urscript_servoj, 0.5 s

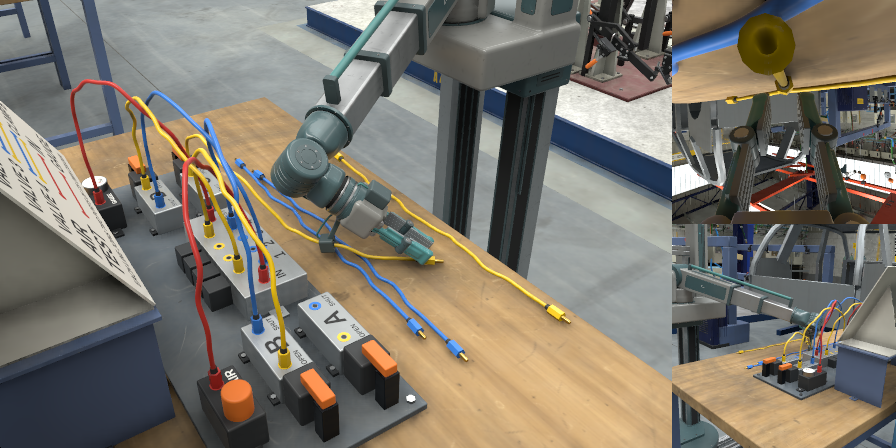R joints -31 76 132 130 52 -96 69, 511 488 32, -62 55 -57, -66 -75 0, 22. Torso joints 700. Camera 1053 1131 633, -43 -71 -55, -85 53 -3
servoj([-0.5441, 1.3340, 0.132, 0.130, 0.9120, -1.6761, 1.2012])
rq_move(198)
set_torso([0.700])

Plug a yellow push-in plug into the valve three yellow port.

servoj([-0.5375, 1.3061, 0.135, 0.133, 0.9518, -1.6812, 1.1784])
rq_move(255)
